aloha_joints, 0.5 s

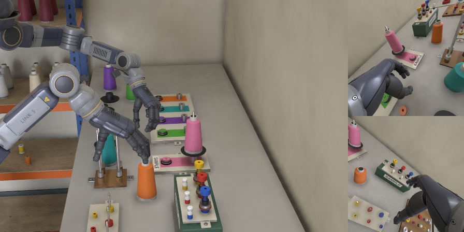R joints 74 65 -52 100 61 -92 7, 478 -405 1087, 0 0 -100, 100 -1 0, 96, tips 15 -12 123, 21 106 124, 4 106 125, -13 107 122, -28 104 102. L joints 44 74 -96 81 92 -46 0, 538 92 926, -19 -22 -96, -79 61 2, 29, tips 15 -24 124, 24 -69 125, 6 -69 126, -10 -40 66, -22 -39 59. Torso joints 620. Base. Camera 530 -1515 1693, 6 91 -41, 100 -8 -1
[0.759, 1.288, -1.668, 1.418, 1.599, -0.800, 0.003, 0.31, 0.015, -0.024, 0.124, 0.024, -0.069, 0.125, 0.006, -0.069, 0.126, -0.010, -0.040, 0.066, -0.022, -0.039, 0.059, 1.297, 1.134, -0.908, 1.745, 1.057, -1.602, 0.123, 1.00, 0.015, -0.012, 0.123, 0.021, 0.106, 0.124, 0.004, 0.106, 0.125, -0.013, 0.107, 0.122, -0.028, 0.104, 0.102, 0.620, 0.000, 0.000, 0.000]

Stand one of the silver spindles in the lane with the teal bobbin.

[0.540, 1.180, -1.601, 1.334, 1.704, -0.829, -0.062, 0.30, 0.016, -0.025, 0.124, 0.024, -0.069, 0.125, 0.006, -0.069, 0.126, -0.010, -0.040, 0.065, -0.022, -0.040, 0.059, 1.297, 1.133, -0.909, 1.745, 1.057, -1.602, 0.122, 1.00, 0.015, -0.012, 0.123, 0.021, 0.106, 0.124, 0.004, 0.106, 0.125, -0.013, 0.107, 0.122, -0.028, 0.104, 0.102, 0.620, 0.000, 0.000, 0.000]
